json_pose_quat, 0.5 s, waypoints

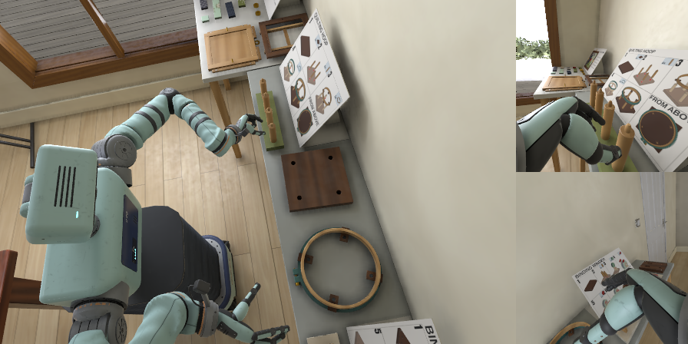R 469 -248 1176, 78 39 -49, 43 -90 -3, 81, tips 13 -10 103, 18 89 104, 3 90 105. L 524 351 947, 77 1 -64, 1 -100 0, 25, tips 13 -13 105, 13 -65 105, 5 -37 62. Base. Camera 513 -273 1874, -3 44 -90, 98 -15 -10
{"right": {"position": [0.469, -0.248, 1.176], "rotation": [0.126, -0.843, -0.184, -0.489], "gripper": 0.081, "thumb": [0.013, -0.010, 0.103], "index": [0.018, 0.089, 0.104], "middle": [0.003, 0.090, 0.105]}, "left": {"position": [0.524, 0.351, 0.947], "rotation": [0.001, -0.906, -0.005, -0.423], "gripper": 0.025, "thumb": [0.013, -0.013, 0.105], "index": [0.013, -0.065, 0.105], "middle": [0.005, -0.037, 0.062]}, "base": [0.000, 0.000, 0.000]}

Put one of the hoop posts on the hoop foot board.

{"left": {"position": [0.557, 0.350, 0.919], "rotation": [0.001, -0.906, -0.006, -0.423], "gripper": 0.027, "thumb": [0.013, -0.013, 0.104], "index": [0.012, -0.066, 0.105], "middle": [0.005, -0.037, 0.063]}}
